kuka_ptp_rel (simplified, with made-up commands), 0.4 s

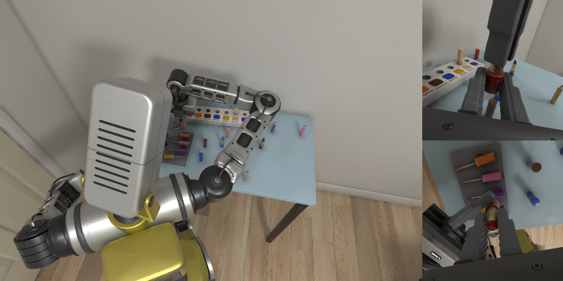R joints 103 56 -92 114 -79 95 86, 393 -223 189, -1 1 -100, -46 -89 -1, 14. L joints 46 7 -68 86 -61 26 -72, 393 -223 150, -2 -100 0, -100 2 1, 18. Torso joints 352. Base. Camera -216 -89 999, 50 -22 -84, -35 -94 3

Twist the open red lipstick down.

R: PTP_REL {A1 0.46, A2 -0.14, A3 -0.62, A4 0.15, A5 -0.28, A6 -0.23, A7 44.39}
R: GRIP(10.3)
L: GRIP(0.0)
